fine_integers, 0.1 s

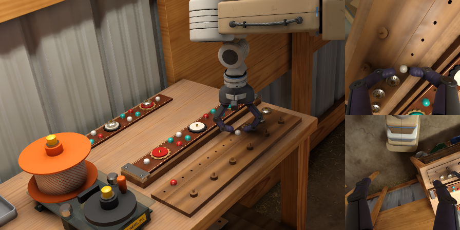R 285 16 303, 0 0 -100, 0 100 0, 126, tips 0 -74 146, 0 74 147. L 363 376 20, -1 0 -100, 50 87 -1, 25, tips 0 21 130, 0 -20 131. Base. Camera -618 887 717, 83 -28 -49, -37 -92 -11
28460,1631,30337,1,-31393,37,12610,0,-7438,14612,0,7363,14674,36330,37605,1973,-8118,-30252,49,2497,0,2111,12990,0,-2046,13074,0,0,0

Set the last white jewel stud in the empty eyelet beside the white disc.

28436,1643,30337,1,-31397,36,12610,0,-7436,14613,0,7361,14675,36293,37617,1084,-8135,-30284,37,1511,0,1626,12990,0,-1553,13074,0,0,0
